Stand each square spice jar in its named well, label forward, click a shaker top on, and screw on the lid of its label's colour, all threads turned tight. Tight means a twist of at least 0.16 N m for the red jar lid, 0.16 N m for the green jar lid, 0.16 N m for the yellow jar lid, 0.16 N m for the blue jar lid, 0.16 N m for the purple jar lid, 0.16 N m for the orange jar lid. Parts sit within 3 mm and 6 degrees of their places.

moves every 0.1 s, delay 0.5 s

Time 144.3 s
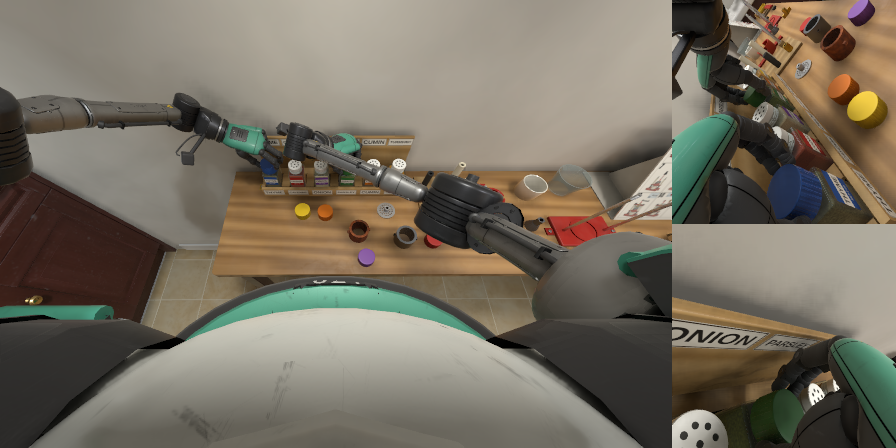C564 R510627364528596502567479571044t516515625i524573625m507576626r489543556l478542551e546573293 L451628361524596515404521518045t515484624i524425625m506423625r490457556l478458551e404539296 E500563

R500499499500499500500r500499504 L500499500500499500500t500499500l501500503
R499498498501487499500t500501500r500500504l500500502 L499498499500487500500r500500502l500500503
R499497497502472499500r500500502 L499497499501472499500r500500502l500500502
R500498495503459499500r500500502l500500502e560504496 L499496497501459499500r500500502
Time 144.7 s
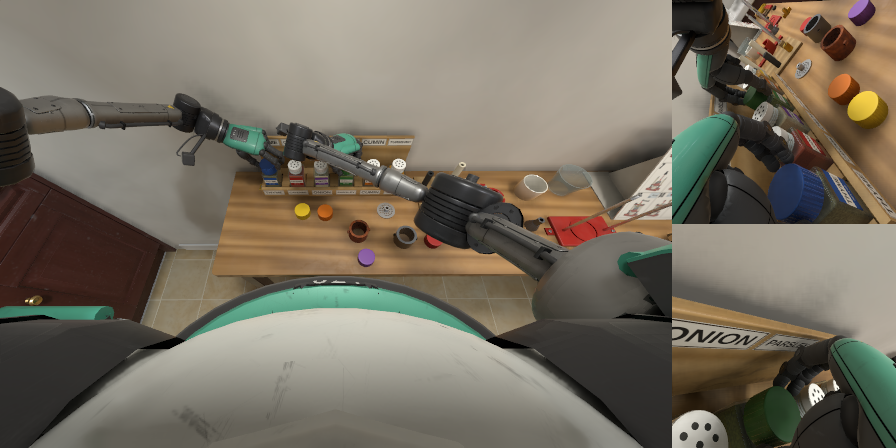C564 R510628364528596502567479571054t515511624i524579625m507581625r490542558l478541553e546573293 L451629361524596515404522518054t515488624i524420625m506419625r490459558l478459553e404539296 E500563

R501499493504452499500r500500502e570497494 L501496496501452499500
R502500494503447500500l501500501e573488492 L504497497501447498500r500500502l501500501
R503500495500444501500l501500501e572480490 L505500498501444498500
R504500498497443500500r500499501e564471492 L504500498502443498500r500501501
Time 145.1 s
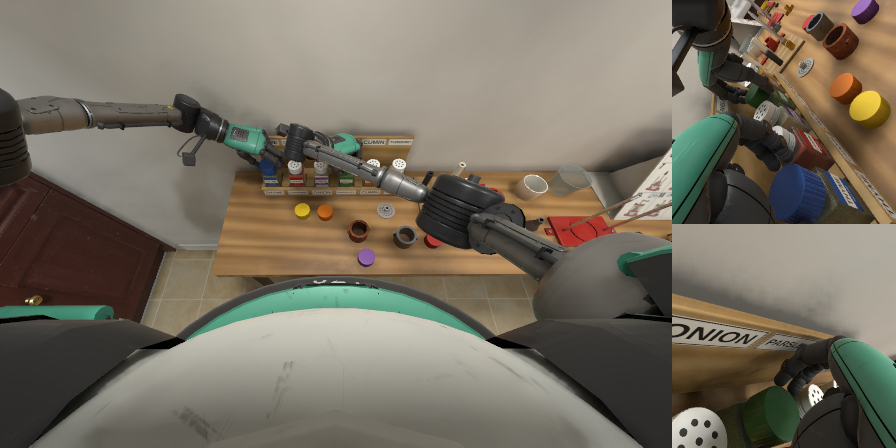C564 R509627364529596506558477578054t515512624i524580625m507581625r490541563l478540557e554575292 L451628361522596517403521507054t515488624i524419625m506419625r490459563l478460557e399536292 E500563

R504500499496444500500l500499501e550463498 L503500498503444498500l500501501e503527498
R503499500497452500500e533462504 L502499499504452498500
R502498500498462501500m499500500 L503499500504462499500
R501500500498468501500 L503500501502467500500
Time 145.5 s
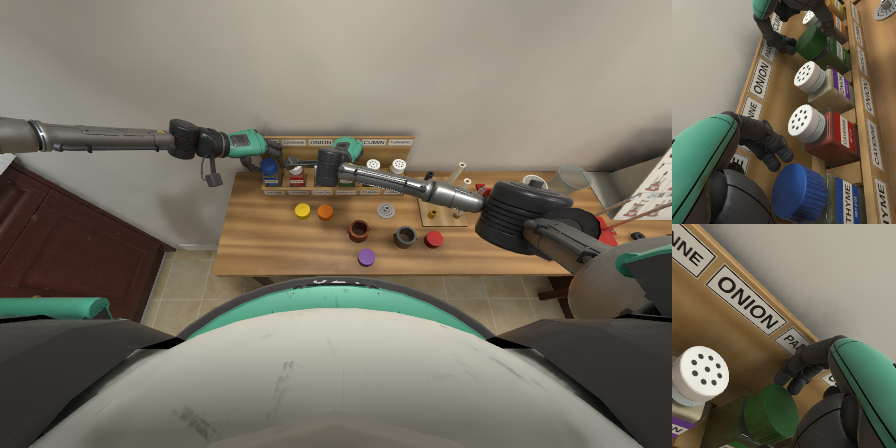C563 R509627364521594525506473596053t515513624i524581625m507581625r490541565l478540559e575574291 L451628361510596527415522452053t515488624i524419625m507419625r490459565l478460558e390533284 E500563

R502500501499471501500 L503500501501470500500
R501499502499476501500 L502500501500476500500e521509517
R502499504500482501500m501500500 L501501501499481500500
R504498505500485500500e459440528 L500500502499484500500
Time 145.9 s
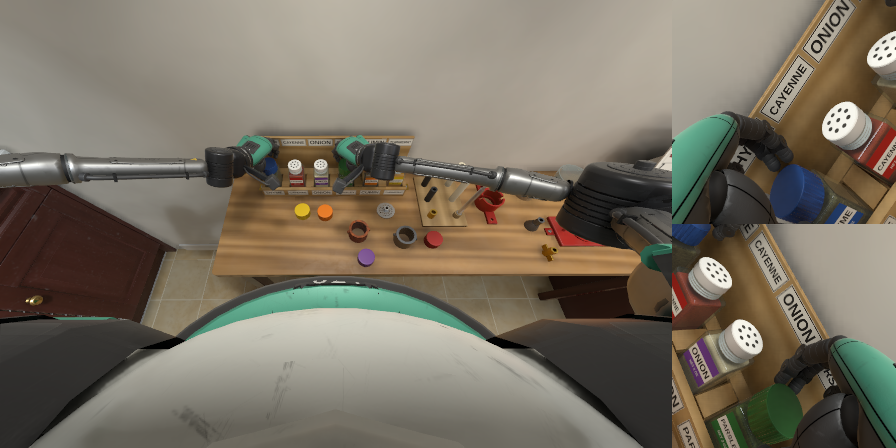C564 R509627363500596530433478571053t515513624i524581625m507581625r490540566l478539560e596557291 L452628361488595529477526406053t515488624i524419625m507419625r490460566l479461560e392544283 E500563

R505498505500486499500 L501500501499484500500
R504498503500485499500e469474512 L501500501499485500500
R502500501500484500500e482494506 L502500501499484499500
R500501500499478500500e486508505 L501500503498478499500
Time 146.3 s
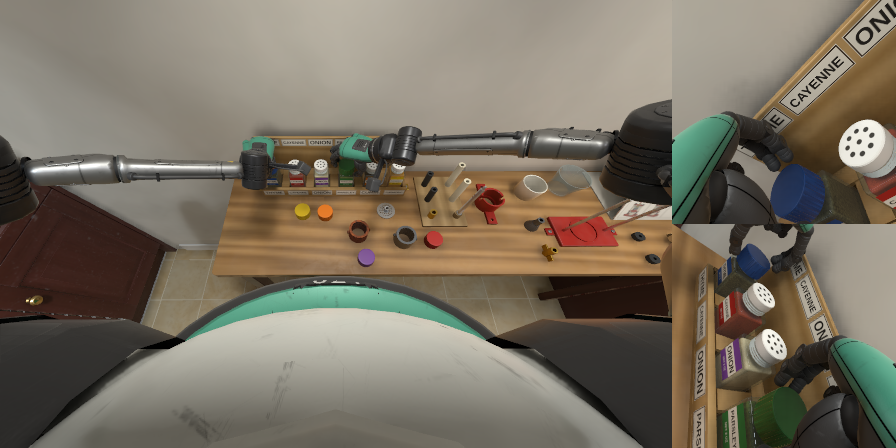C564 R508627362488596526411478541054t515513624i524581625m506581625r490540566l478539560e590537301 L452628361478595524513527404053t515488624i524419625m507419625r490460566l478461560e400548290 E500563

R499502500499470500500 L500500505497470499500
R500504500499474499500 L500502503497475499500
L500501501499487499500
R500500499500497500500 L499500500
